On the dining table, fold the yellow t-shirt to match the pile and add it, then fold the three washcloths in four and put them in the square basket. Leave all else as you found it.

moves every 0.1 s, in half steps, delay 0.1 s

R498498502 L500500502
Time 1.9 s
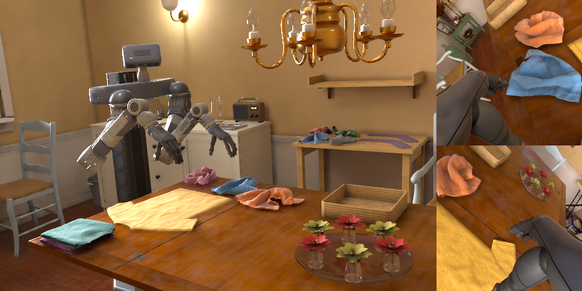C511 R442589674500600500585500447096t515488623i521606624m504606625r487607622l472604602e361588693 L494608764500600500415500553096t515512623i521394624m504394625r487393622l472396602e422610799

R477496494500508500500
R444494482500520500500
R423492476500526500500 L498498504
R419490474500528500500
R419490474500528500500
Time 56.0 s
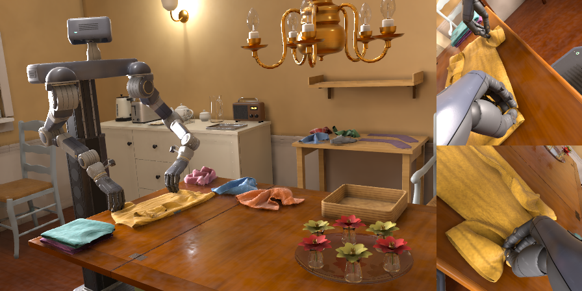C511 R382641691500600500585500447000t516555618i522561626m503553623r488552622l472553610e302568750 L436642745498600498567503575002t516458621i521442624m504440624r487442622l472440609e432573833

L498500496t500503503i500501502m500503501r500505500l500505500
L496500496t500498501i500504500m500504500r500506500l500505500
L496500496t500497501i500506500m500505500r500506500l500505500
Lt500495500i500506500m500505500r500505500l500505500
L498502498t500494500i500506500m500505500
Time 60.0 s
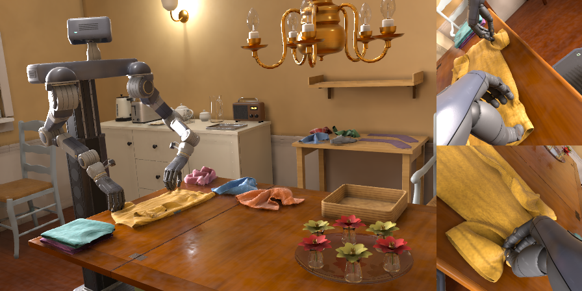C511 R382641691500600500585500447000t516555618i522561626m503553623r488552622l472553610e302568750 L436637745498600498567503575044t515482624i521424625m504424625r488423622l472421609e433573833

L500498500
hold
L500500500
L500512500e504498500
L500520500
L498518498
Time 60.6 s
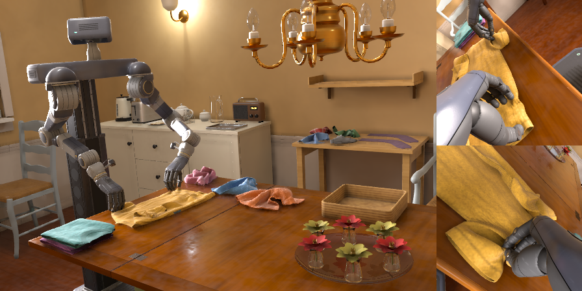C511 R381641691500600500585500447000t516555618i522561626m503553623r488552622l472553610e302568750 L437638745498600498567503575044t515482624i521424625m504424625r488423622l472421609e433572833

L498510498
L500506498
L500508500
L500508500
L498508500
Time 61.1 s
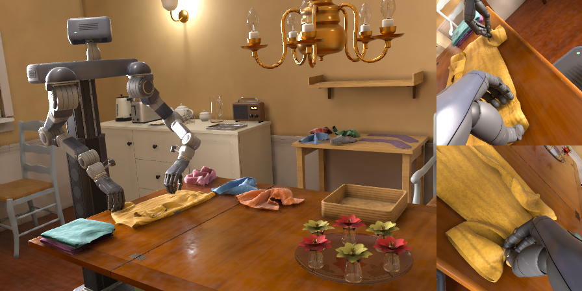C511 R381641691500600500585500447000t516555618i522561626m503553623r488552622l472553610e302568750 L437641745498600498567503575044t515482624i521424625m504424625r488423622l472421609e433573833

hold
L500508500500500500500
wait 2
Lt500501501
Lt500500501r500503500l500504500
L498506500t501489499i500505499m500503499r500506500l500506500
Lt501479496i500511499m500506499
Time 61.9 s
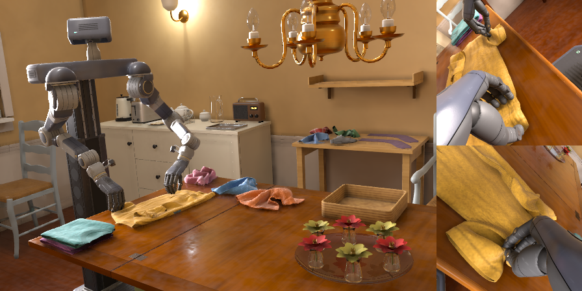C511 R381641691500600500585500447000t516555618i522561626m503553623r488552622l472553610e302568750 L437642745499600498566502575044t515483624i521424625m504424625r488424622l472422609e433573832

Lt502473493i500513497m500508498r500504500l500503500
L498506498t502483496i500509499m500507499r500504500l500504500
Lt500497500r500505500l500506500
Lt499506503i500500501m500503501r500506500l500506500
Lt499508503r500505500l500505500
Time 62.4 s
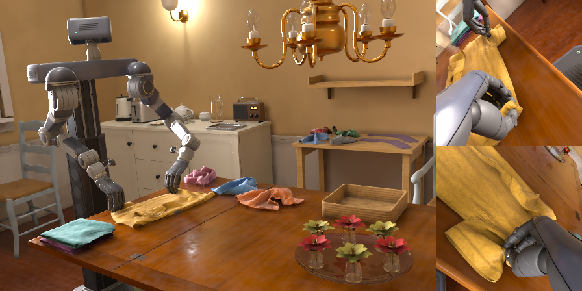C511 R381641691500600500585500447000t516555618i522561626m503553623r488552622l472553610e302568750 L436642744498600498567503575009t517459620i521437624m504432624r488432622l472430609e433574832

Li500499501
L500502500t500507502i500497501m500499501r500499500l500499500
Lt499511502i500494501m500496501r500494500l500494500
Lt499513502i500492501m500495501r500491500l500491500
Lt499513502i500493501m500495501
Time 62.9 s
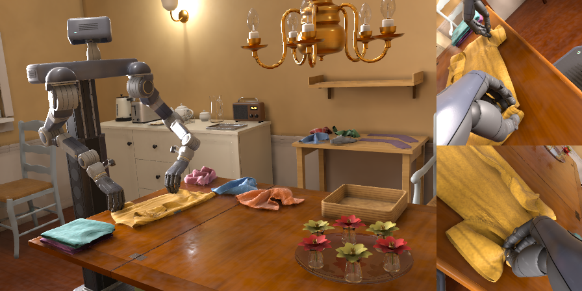C511 R381641691500600500585500447000t516555618i522561626m503553623r488552622l472553610e302568750 L436642744498600497567503575019t516467623i521434625m504433625r488434622l472433609e432574832

Lt500512502i500494501m500496501
Lt500511501i500496500m500497500
Lt500510501i500498500m500497500
Lt500502501i500502500m500500499r500504500l500504500
L500506500t501490499i500507499m500503499r500506500l500506500
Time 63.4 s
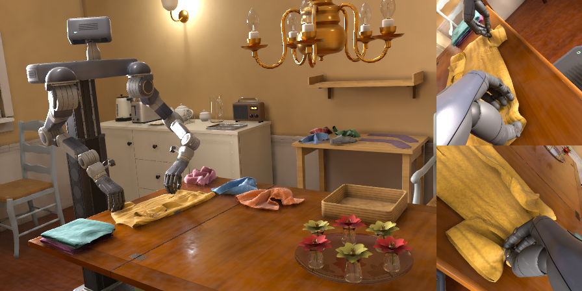C511 R381641691500600500585500448000t516555618i522561626m503553623r488552622l472553610e302568750 L436642744498600498567503575036t515478624i521426625m504427625r488427622l472426609e433574832

Lt502477495i500513498m500507499
Lt504467489i499517495m500510498
Lt503478492i500512497r500502500l501502500
Lt500495499i500504499m500504500r500504500l501504500
Lt499503502i500501500m500501501r500504500
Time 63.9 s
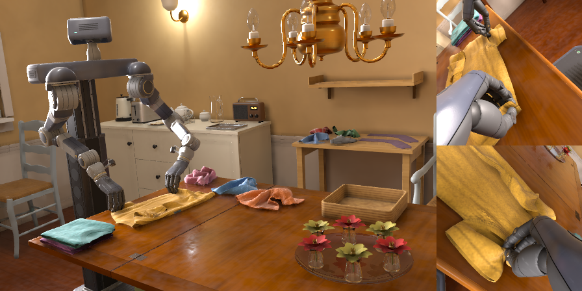C511 R382641691500600500585500447000t516555618i522561626m503553623r488551622l472553610e302568750 L436642744498600498567503575002t517455618i521439623m504435623r488434622l472432609e433574832

Lt499506503i500500501r500504500l500504500
Lt499507503i500499501m500500501r500501500l500501500
L498502498t499510503i500496501m500498501r500497500l500497500
Lt499514503i500493501m500496501r500494500l500494500
Lt499513502i500493501r500494500l500494500
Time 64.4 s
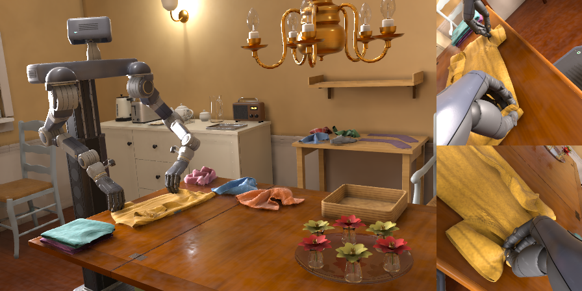C511 R381641691500600500585500447000t516555618i522561626m503553623r488551622l472553610e302568750 L436642744498600498567503575009t516461622i521439624m504436624r488437622l473435609e433574832

Lt500513502i500494501m500496501
Lt500512502i500496501m500497501
Lt500505502r500502500l500502500
Lt501495500i500503500m500501500r500505500l500505500
Lt502484496i500508498m500504499
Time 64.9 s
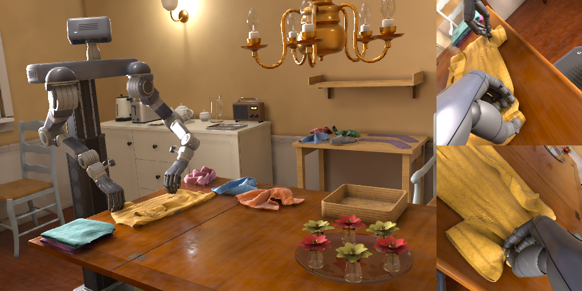C511 R381641691500600500585500447000t516555618i522561626m503553623r488552622l472553610e302568750 L436642744498600498566503575026t515472624i521431625m504431625r488432622l473430609e433574832

Lt503476492i500513497m500507498
L498504498t503475490i500513496m500508498r500502500l500502500
L498502498i500510497m500506498r500502500l500502500
L498502498t502484493i499511497m500506499r500503500l500503500
L498502498m500506499
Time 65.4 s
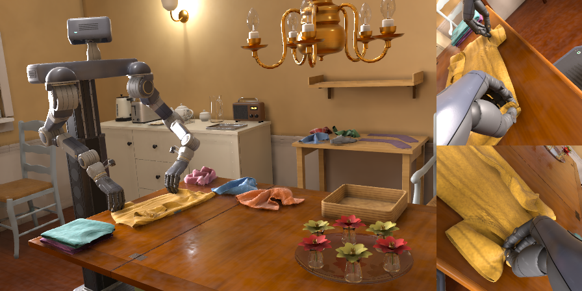C511 R381641691500600500585500447000t516555618i522561626m503553623r488551622l472553610e302568750 L436642744498600498567503575001t517455619i521439624m504438623r488437622l472435609e433574832

L498502498t502479489i499515495m500507498r500503500l500502500
L498502498t504472483i499520492m501510496r500503500l500503500
L498502498t504471482i499522491m501510496
L496502496t505470481m501510496r500502500l500502500
Lt505470481i502523490m500510496r500502500l500502500
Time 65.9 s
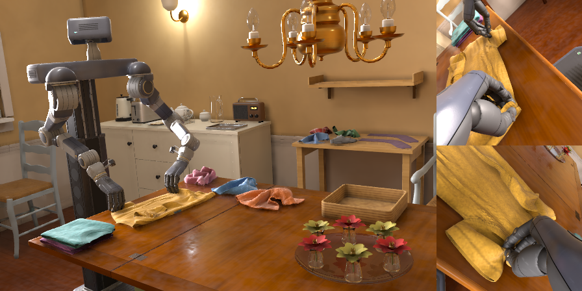C511 R381641691500600500585500447000t516555618i522561626m503553623r488551622l472553610e302568750 L436642744498600498567503575000t516454620i518438624m504441623r488441622l472440609e433574832

hold
Li503524490
Lt503470481i499525490m501510496r500501500l500501500
Ll500501500
Lm501511496r500501500
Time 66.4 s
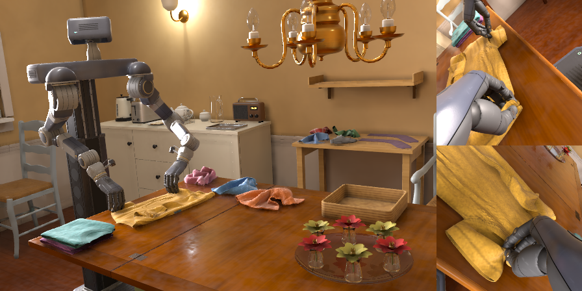C511 R381641691500600500585500448000t516555618i522561626m503553623r488551622l472553610e302568750 L435642743498600498567503575000t518452620i520438625m504442624r488443622l472442609e433574832

Lr500501500l500501500
Lt505470480i504526489r500502500
Ll500501500
L500504500i502527489
Lm500511495l500501500
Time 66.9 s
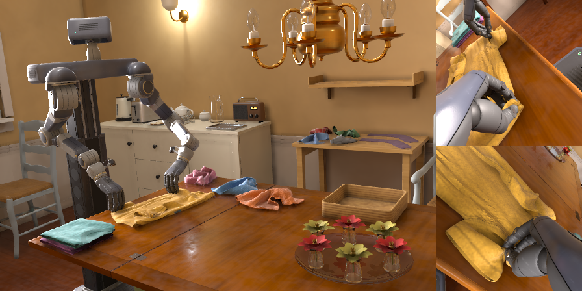C511 R382642691500600500585500447000t516555618i522561626m503553623r488551622l472553610e302568750 L435642743498600497567503575000t522451620i525438626m504443624r488445622l472443609e433574832

hold
Lt500469480r500501500
Li496527488l500501500
Lt501469479m501511495e471522495
Lt501469479e444542486
Li498528488e433546479
Le435544473
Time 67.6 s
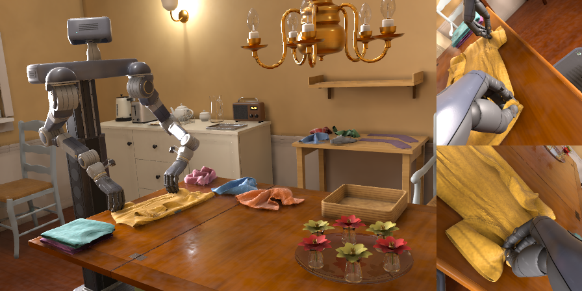C511 R381641691500600500585500447000t516555618i522561626m503553623r488551622l472553610e302568750 L435642743498600497567504574000t520451620i522438626m503444624r488447622l472445609e427579830

Lr500501500e436542466
Lt502468479l501501500e440538462
Le443534460
Le445530457
L500506500i500529487e449526455
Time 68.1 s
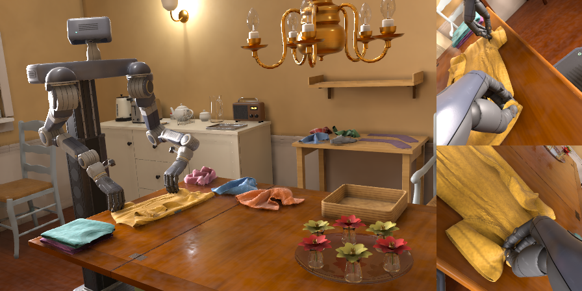C511 R381641691500600500585500447000t516555618i522561626m503553623r488552622l472553610e302568750 L435642743498600497567504574000t519451620i520438626m503444624r488447622l473445609e410589821

Le455522454
Le461518456
Le466514459
Le470510461
Le474508464
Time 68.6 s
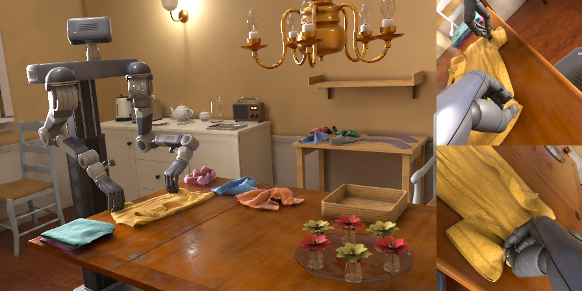C511 R381641691500600500585500448000t516555618i522561626m503553623r488552622l472553610e302568750 L435642743498600497567504574000t519451621i520438626m503444625r488447622l473446609e399595809

Le479506470
Le483506474
Le485504475
Le488504479
Le488502481
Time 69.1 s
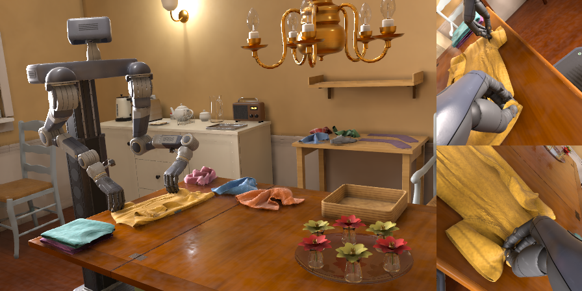C511 R381641691500600500585500448000t516555618i522561626m503553623r488552622l472553610e302568750 L435642743498600497567503574000t519451621i520438626m503444625r488447622l473446609e393597801

Le490502483
Le490500483
hold
Le493500487
hold
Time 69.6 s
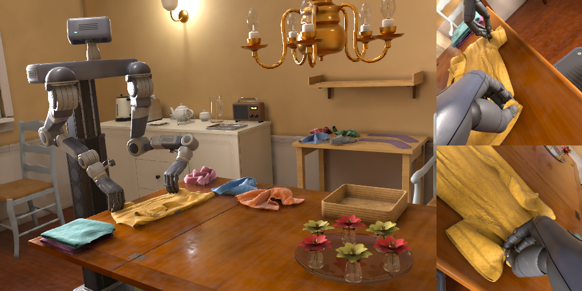C511 R381641691500600500585500448000t516555618i522561626m503553623r488552622l472553610e302568750 L435642743498600497567503574000t519451621i520438626m503444625r488447622l473446609e391597796

Le490502485
hold
Le492500485
hold
Le493500487
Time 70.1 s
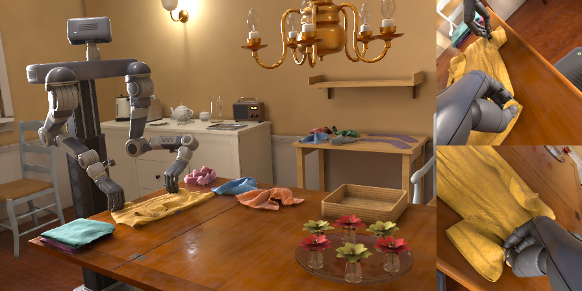C511 R381641691500600500585500448000t516555618i522561626m503553623r488551622l472553610e302568750 L435642743498600497567503574000t519451621i520438626m503444625r488447622l473446609e389597792

R498496498500500502500 L500502500504500502500
R500488498502500504500 L502496500506500503500
R504482496505500506500 L504490498507500505500
R506478495505500506500 L504484498507498507500
R507474493504500504500 L506482495507498507500
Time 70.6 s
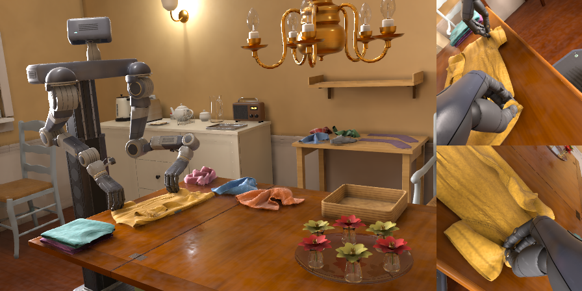C511 R382639690497600502585503448000t516555618i522562626m503553623r488551622l472553610e303569751 L436641743495600501567503574000t519451621i520437626m503444625r488447622l473446609e391598790

R509474491505500506500 L505482493507500507500
R511474489505500506500 L509480491509500509500
R515474486507500505500 L511480491509500509500
R520474482507500507500 L513482491509500509500
R522476480507500507500 L515482486509500511500
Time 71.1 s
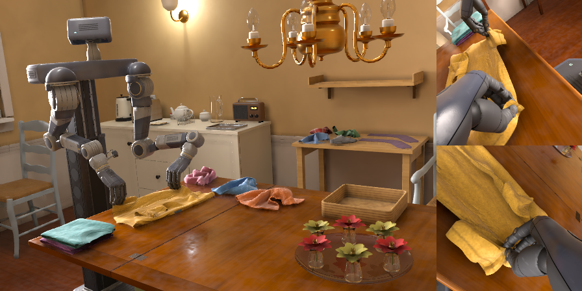C511 R385632688493599507585510448000t516555618i522562626m503553623r488551622l472553610e308575748 L438635741487599508566502575000t519451621i520437626m503444625r488447622l473446609e399599787

R522478480507500505500 L516482478505500510500e546498495
R522482480505500506500 L514484480505500508500e549496511
R520486482505500506500 L513490493509498509500e553494523
R524488479505500506500 L514492495509500509500e554492518
R528490475507500505500 L517492490509500509500e555490506
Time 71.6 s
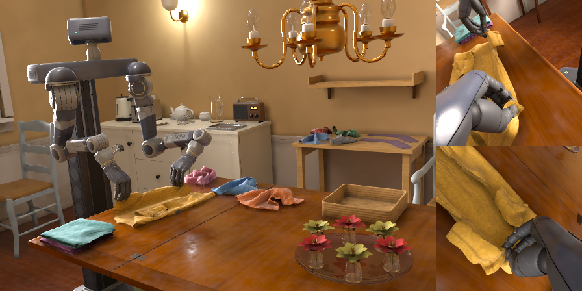C511 R391627682486598512584518449000t516555618i522562626m503553623r488551622l472553610e318586738 L442631737478596516566503575000t519451621i520437626m503444625r488447622l473446609e412598788

R529492473507500507500 L518494484509500511500
R529496473507500507500 L518494482509500511500m501511494
R529502473507500507500 L518496482509500511500
R526504475507500505500 L516500484509500511500
R524508477507500505500 L515504486509500509500
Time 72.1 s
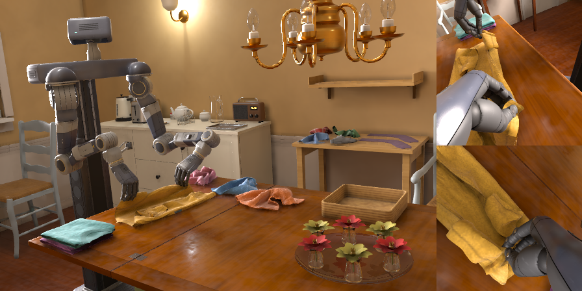C511 R399625675479596518582527450000t516555618i522562626m503553623r488551622l472553610e328596719 L447630734468592525566503575000t519451621i520437626m503444624r488447622l473446609e426595787

R522512480505500506500 L515506488509500509500
R518516482505500506500 L513508489509500509500
R517518486507500505500 L511510491507500507500
R513520489507500505500 L507512493507498507500
R509520491505500506500 L506512495507498507500
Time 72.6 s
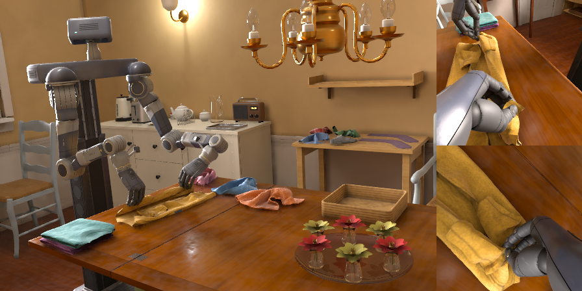C511 R405629670474594523581535452000t516555618i522562626m503553623r488551622l472553610e334599705 L451632730460586532566502575000t519451620i520437626m503444624r488447622l473446609e436591783

R505520493505500506500 L506512495507500507500
R504520496505500506500 L504514498507500507500
R504520498502500504500 L502512498507500507500
R502516500502500502500 L500510500505500506500
R500508500 L500506502502500502500
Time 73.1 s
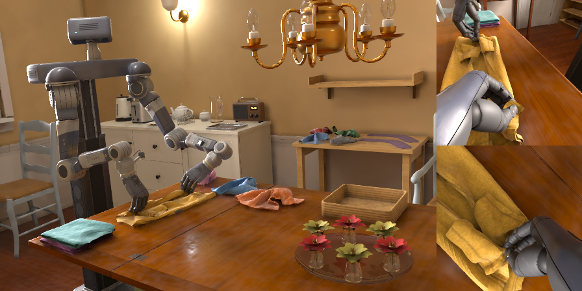C511 R407635668469591527579541453000t516556618i522562626m503553623r488551622l472553610e336599700 L452635729453580538565502576000t519451620i520437626m503444624r488447622l473446609e441588779

R498502500
hold
hold
hold
R498500500500500502500
R498500502
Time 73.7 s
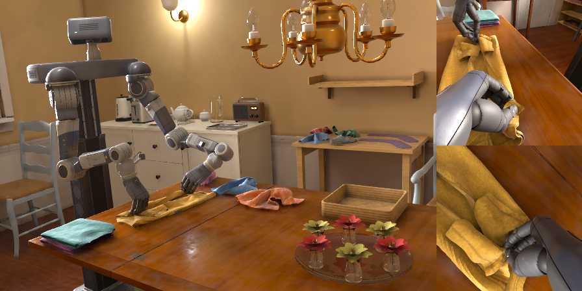C511 R407636668469591528578541454000t516556618i522562626m503553623r488551622l472553610e336599700 L452636729452579539565502576000t519451620i520437626m503444624r488447622l473446609e441588779

R498498502
hold
hold
L498498500
L496494500
L496490502
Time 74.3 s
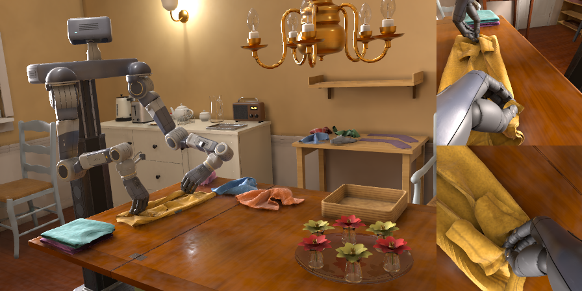C511 R407636668468590528578542454000t516556618i522562626m503553623r488551622l472553610e336599700 L452636729452579539565502576000t519451620i520437626m503444624r488447622l473446609e441588779

L495488507
L491486511
L488484515
L486486518
L484490518e492506519
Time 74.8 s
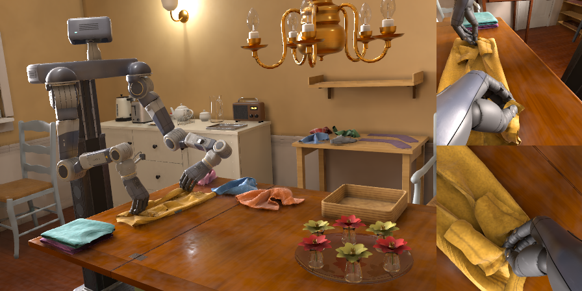C511 R407636668468590528578542454000t516556618i522562626m503553623r488551622l472553610e336599700 L450633731452579538565502576000t519451620i520437626m503444624r488447622l473446609e439589781

L484492518e496504523
L486498516e494504517
L489502511e495502509
L493504509e501500506
L496506504e505498506
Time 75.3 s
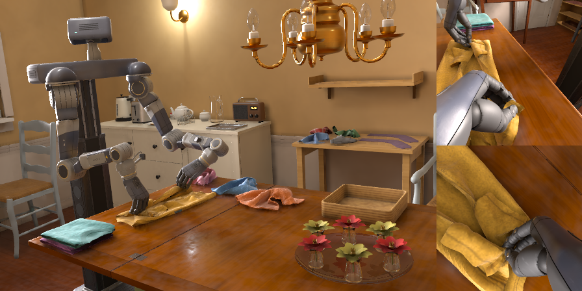C511 R407636668468590528578542454000t516556618i522562626m503553623r488551622l472553610e336599700 L447631735452579538565502576000t519451620i520437626m503444624r488447622l473446609e436591786

L498504502
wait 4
L498498502
hold
hold
R498502500 L502502500
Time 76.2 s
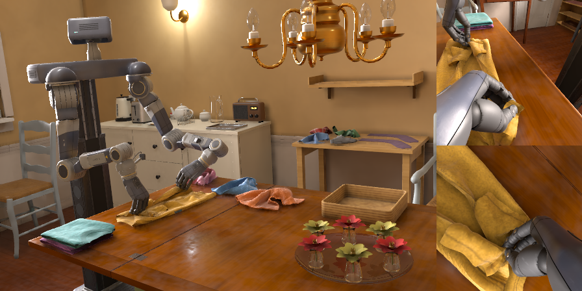C511 R407636668468590528578542454000t516556618i522562626m503553623r488551622l472553610e336599700 L446632736452579538565502576000t519451620i520437626m503444624r488447622l473446609e436591787

L506504497
R498504500 L510506495
R498504502 L510506495
R498504502 L508504495
R498504500t505523483 L508504495
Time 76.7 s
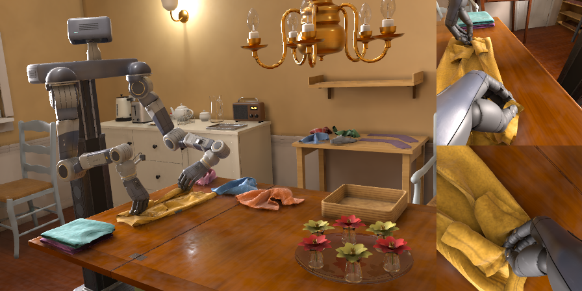C511 R407637668468590528578542454000t516556618i522562626m503553623r488551622l472553610e336599700 L449634735452579539565502576000t519451620i520437626m503444624r488447622l473446609e438590785

Rt503512492i498480492m502497498r500504501l500504500 Lt500481489i500520492m501504497r499495500l499495501
Rt500489503i498495497m501508501r500512501l500508500 Lt497508501i501502498m501491500r499485500l499489501
Rt499471507i498506499m501515502r500517500l500516500 Lt496527503i501490499m501484500r500481500l500483500
Rt498467507i498508499m500517502r500513499 Lt496532504i501488500m501483501r501487499l500484499
Rt497466506i499508500m501515502r500508499 Lt497526503i501487501r501490499l500489499
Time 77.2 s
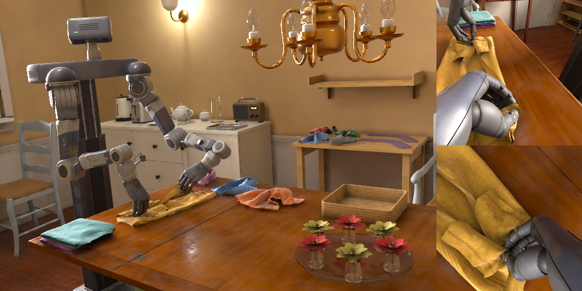C511 R407638668468590528578542454008t516541622i521564625m504562624r488565622l472565610e336599700 L450634734452579539565502576018t516465623i521433625m504432625r487432622l472432610e439589785

Rt499488501i500504500m500505500l501504499 Lt499510501i500495500m500496500r500495500l500493499
Rt500499500m500500501 Lt500501500
Ri500499500m500498500l500502500 Li500501500m500501500
Rt500503500
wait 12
R498496502 L500498500
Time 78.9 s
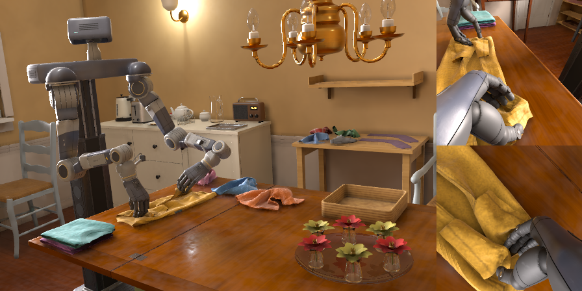C511 R407638668468590528578542454030t515524624i521569625m504570625r487570621l472572609e336599700 L450634734452579539565502576040t515481624i521426626m504426625r487425622l472423609e439589785

R498484502 L500486500
R498468500 L498472502e509496507
R498462500 L498466502e514492515
R498462500 L500466502e518490514
R500462500 L500468502e518490514
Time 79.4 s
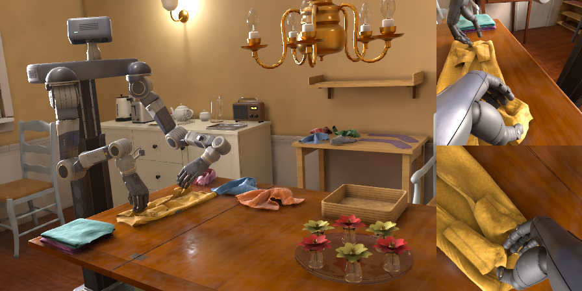C511 R407631668468590528578542454030t515524624i521569625m504570625r487570621l472572609e337599699 L450629734453579539565502576040t515481624i521426626m504426625r487425622l472423609e441588786

R498462500500498498500t500496500i500504500m500504500r500504500l500504500 L498470504t500496500i500505500m500504500r500505500l500505500e514492517
R491468495495492492500t500493500i500507500m500507500r500507500l500507500 L491478511497494490500t500495500m500505500e493502533
R485476490491486489500t500494500 L482486520492486481500t500499500i500501500m500501500e467514550
R481480490490484485500 L476492523490484477500t501490498i500506499m500503499e451518553
R479480488490482485500 L478492522489484475500t500498500i500501500m500501500e446518546
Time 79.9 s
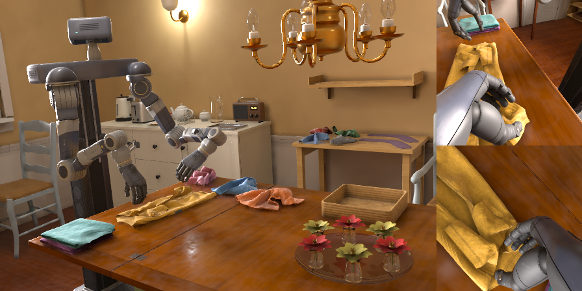C511 R405623666472594522584535458043t515518624i521576625m504576625r487576621l472579610e337599698 L448623737458585532560499580034t515478624i521429626m504429625r487430622l472427609e439588795

R480482486488482485500 L480492520489484475500t501493499i500506499m500503499e442518540
R482482486488482485500 L478494520490484477500t499503501i500498500m500500501e437518535
R482482486490482485500 L478494520490484477500e428516528
R481482488490482485500 L478494520492484477500e421516516
R481482490491484487500 L480494520492486479500e415516499
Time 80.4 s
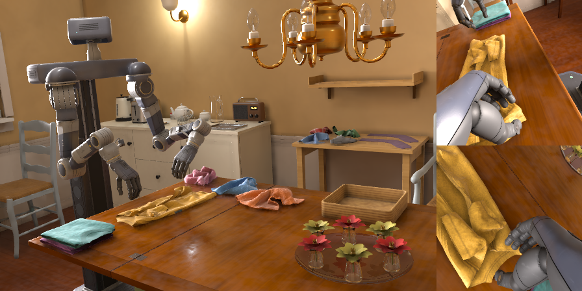C511 R401618662484598508594518471044t515518624i521576625m504576625r487577621l472579609e334599707 L443622742476595518546495589029t515475624i521431625m504430626r487430622l472428609e421594805

R485484490491486489500 L488492517492488479500m500500499e442502522
R489488491493490491500 L489494511494490485500e477486551
L489500509e496488539
hold
hold
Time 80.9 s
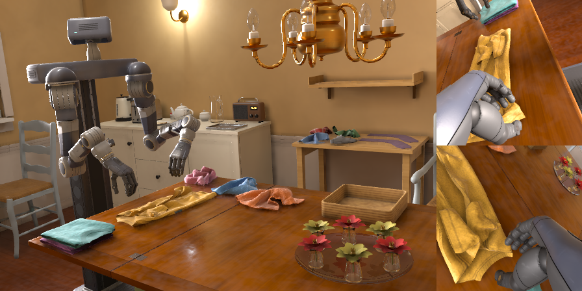C511 R399615660491600501597509479044t515518624i521576625m504576625r487577621l472579609e333598712 L440621745487599512537494592030t515475624i521431625m504431625r487430622l472428609e409594812

hold
L489504495488500499500t500508500i500492500m500492500r500492500l501493500e521470562
L479510492476500501500t500515500i500485500m500485500r500487500l501488501e540436614
L476512497472498503500r500487500e540422614
L475510495470498503500e533424589
